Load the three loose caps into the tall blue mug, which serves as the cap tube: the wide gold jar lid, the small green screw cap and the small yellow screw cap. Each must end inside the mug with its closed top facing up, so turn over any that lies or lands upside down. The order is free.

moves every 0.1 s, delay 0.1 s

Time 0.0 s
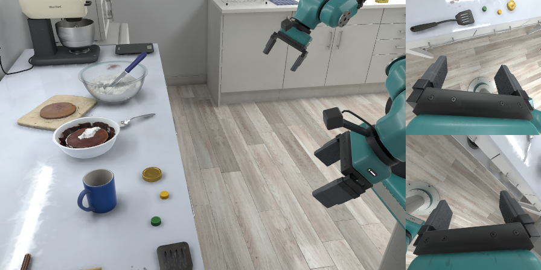C531 R562600530452587487423465553094 L552599382440575527528488595094

hold
R495499499502497501500
R487496498506493503500
R477494496510488505500
R470492495513483507500
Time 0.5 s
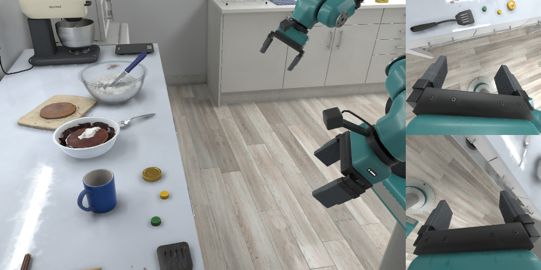C531 R557599530449586489419458541094 L552599382440575527528488595094

R464491493516479508500
R459489491519476509500
R456490489521475509500
R456491489522475509500
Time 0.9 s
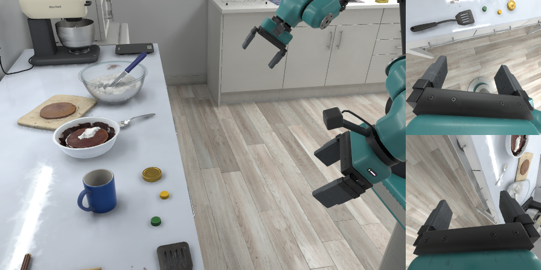C531 R539594526442581493419442497094 L552599382440575527528488595094

R455492488523474509500
R457493487523475509500
R457494486524475509500
R458494486524476508500
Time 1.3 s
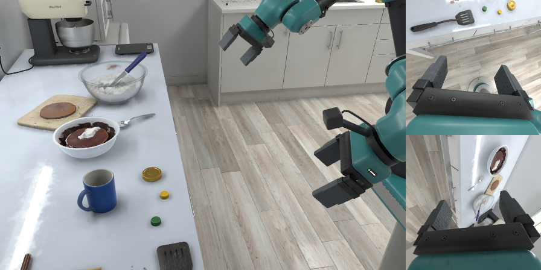C531 R520591520434575497437443447094 L552599382440575527528488595094

R459496485524476508500
R460497484525476508500
R461498483525477508500
R461500482526477507500
